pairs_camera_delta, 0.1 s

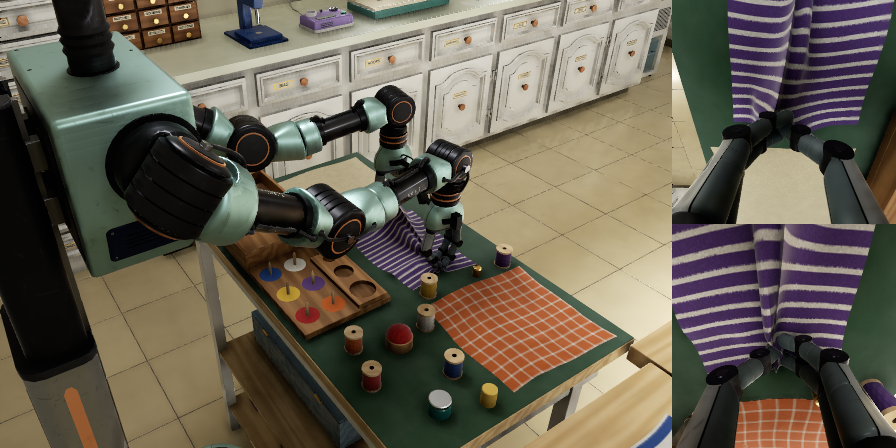R 219 74 1330, 2 83 56, 84 -32 44, 0, tips 0 -11 146, 12 1 147, -12 2 147. L 126 -51 1438, 2 83 56, -86 30 -42, 0, tips 0 3 144, 12 2 146, -12 -7 146. Base. Camera 827, -2 -83 -56

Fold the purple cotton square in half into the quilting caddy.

R: position x=+1 y=+2 z=+1 rotation rx=+0.0 ry=+0.1 rz=-0.2 thumb thumb_x=+0 thumb_y=+28 thumb_z=-15 index index_x=+0 index_y=-20 index_z=-11 middle middle_x=+0 middle_y=-20 middle_z=-11 | L: thumb thumb_x=+0 thumb_y=-21 thumb_z=-13 index index_x=+0 index_y=+16 index_z=-9 middle middle_x=+0 middle_y=+18 middle_z=-9 | base forward=+0 left=+0 turn_left=+0.0
